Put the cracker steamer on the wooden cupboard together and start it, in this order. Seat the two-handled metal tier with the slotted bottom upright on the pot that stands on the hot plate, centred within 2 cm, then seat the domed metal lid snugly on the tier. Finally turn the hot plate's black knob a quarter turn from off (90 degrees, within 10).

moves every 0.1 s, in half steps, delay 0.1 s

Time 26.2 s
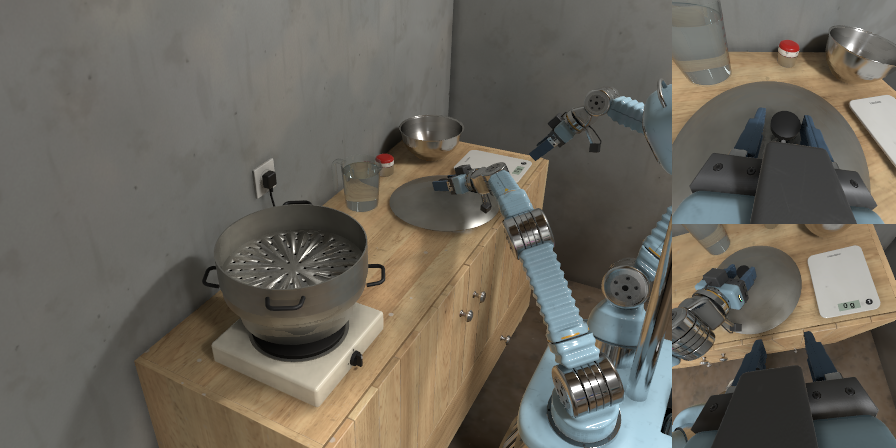C531 R633704672446577534553500585056e718682596 L569732685447542574581500558039e600700562

L499496498500500500490
L499496498500500500490
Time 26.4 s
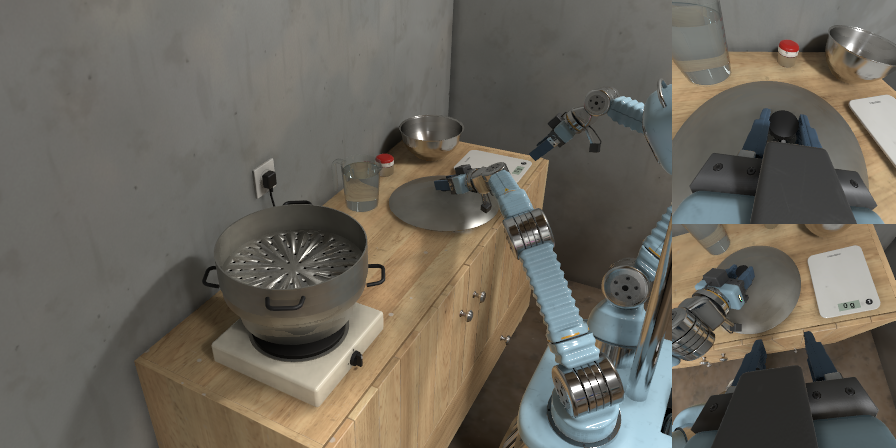C531 R633704672446577534553500585056e718682596 L569732685447542574581500558039e600700562

L501496497500500500490
hold
hold
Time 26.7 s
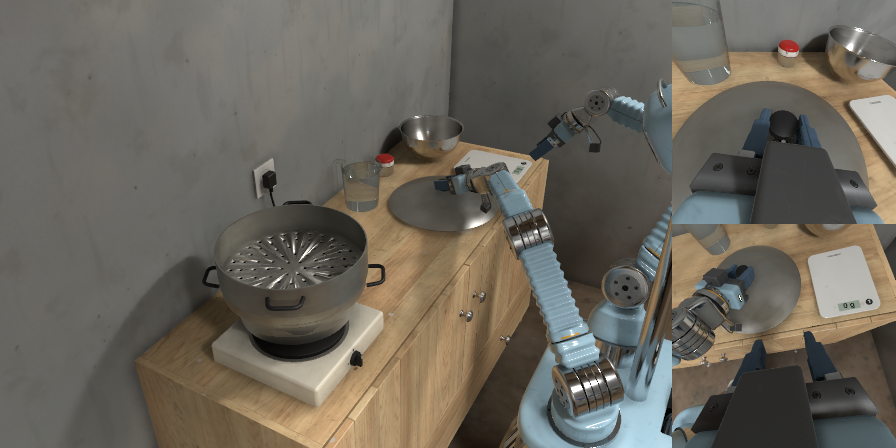C531 R633704672446577534553500585056e718682596 L569732685447542574581500558039e600700562

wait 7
L507470489
L510442480
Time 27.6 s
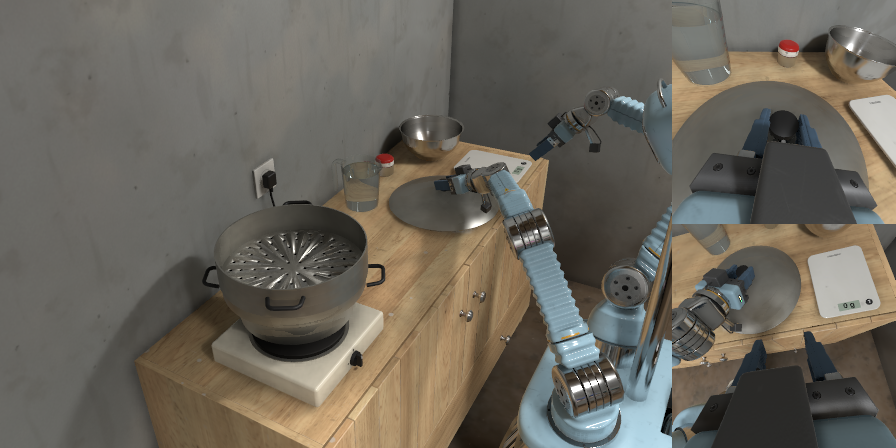C531 R633704672446577534553500585056e718682596 L569732685447542574581500558039e601700562

L498418458
L481416439500498500500
